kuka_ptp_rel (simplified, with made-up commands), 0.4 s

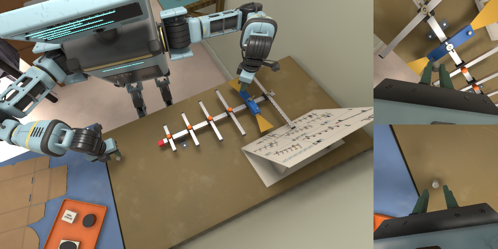R joints 128 38 -103 113 -87 81 62, 463 -152 65, 0 0 -100, -21 98 0, 36. L joints 145 102 -96 126 -83 107 77, 314 484 156, 0 0 -100, 78 -62 0, 18. Torso joints 360. Base. Camera 723 198 779, -42 0 -91, 20 98 -9

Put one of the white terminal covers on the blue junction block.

R: PTP_REL {A1 0.02, A2 -0.02, A3 0.00, A4 0.04, A5 0.00, A6 0.01, A7 0.07}
L: PTP_REL {A1 -0.63, A2 1.42, A3 -0.03, A4 -0.46, A5 -0.96, A6 -0.34, A7 -2.01}
L: GRIP(0.0)
